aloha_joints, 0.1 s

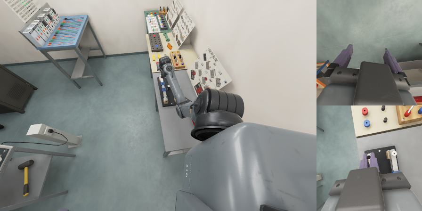R joints 5 22 58 88 -2 -74 13, 311 -807 1010, 20 -54 -82, -93 -36 1, 9. L joints 29 -2 14 76 -32 -106 20, 579 275 968, 0 0 -100, 0 -100 0, 94. Torso joints 557. Base. Head -77 60. Camera 175 -65 1673, 11 -49 -87, -98 -22 0
[0.512, -0.036, 0.236, 1.318, -0.552, -1.851, 0.343, 1.00, 0.082, 0.380, 1.007, 1.527, -0.028, -1.290, 0.225, 0.10, 0.557, 0.000, 0.000, 0.000, -1.350, 1.050]

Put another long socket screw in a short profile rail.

[0.512, -0.036, 0.236, 1.318, -0.552, -1.851, 0.343, 1.00, 0.081, 0.379, 1.006, 1.524, -0.027, -1.285, 0.226, 0.00, 0.557, 0.000, 0.000, 0.000, -1.349, 1.051]
